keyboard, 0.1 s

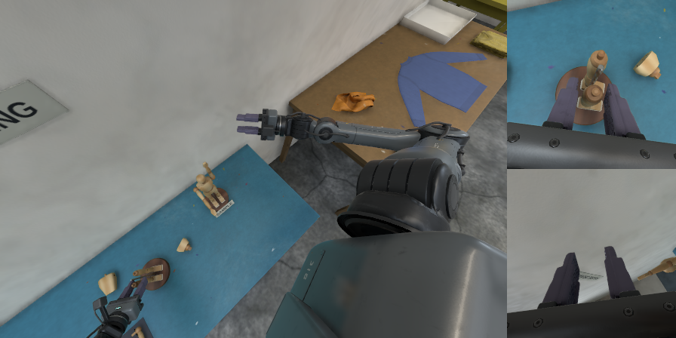R -45 488 391, -100 2 9, -2 92 -39, 34. L -435 777 -127, -13 76 63, 98 0 20, 34. Base. Camera 911, 0 91 41, 100 0 0

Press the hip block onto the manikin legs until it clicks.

L> d1 r3 s2
